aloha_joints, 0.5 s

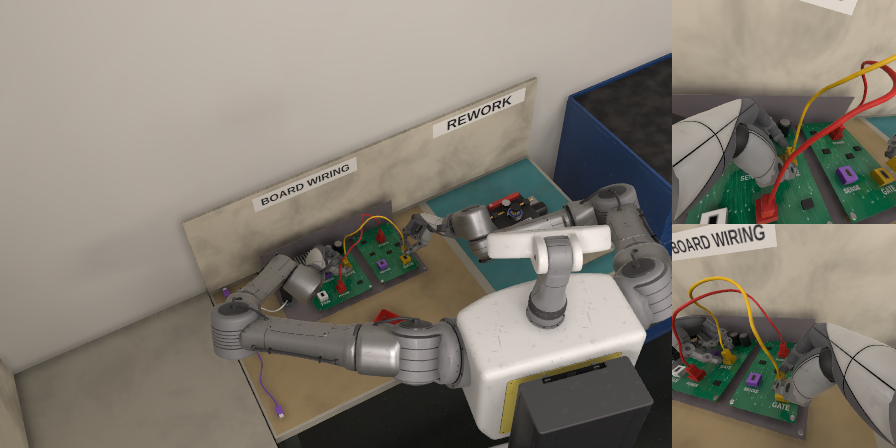R joints 60 34 -85 101 15 -35 116, 616 109 71, -10 63 -77, 98 18 2, 2, tips 16 38 134, 17 63 135, 7 49 68, -11 47 60. L joints 51 74 -78 94 -125 6 -94, 633 285 47, 17 -67 -73, -97 -24 0, 15, tips 15 -28 134, 16 -73 135, 7 -46 80, -11 -44 71. Torso joints 732. Base. Camera -628 442 1690, 65 -8 -76, -23 -97 -10
[0.886, 1.296, -1.366, 1.633, -2.179, 0.106, -1.632, 0.15, 0.015, -0.028, 0.134, 0.016, -0.073, 0.135, 0.007, -0.046, 0.080, -0.011, -0.044, 0.071, 1.039, 0.592, -1.486, 1.765, 0.260, -0.619, 2.020, 0.02, 0.016, 0.038, 0.134, 0.017, 0.063, 0.135, 0.007, 0.049, 0.068, -0.011, 0.047, 0.060, 0.732, 0.000, 0.000, 0.000]

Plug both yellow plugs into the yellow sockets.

[0.886, 1.296, -1.365, 1.634, -2.179, 0.106, -1.632, 0.15, 0.014, -0.028, 0.134, 0.016, -0.072, 0.135, 0.007, -0.047, 0.080, -0.011, -0.044, 0.071, 1.041, 0.592, -1.489, 1.764, 0.264, -0.614, 2.015, 0.00, 0.020, 0.074, 0.116, 0.024, 0.029, 0.116, 0.007, 0.049, 0.068, -0.011, 0.046, 0.061, 0.732, 0.000, 0.000, 0.000]
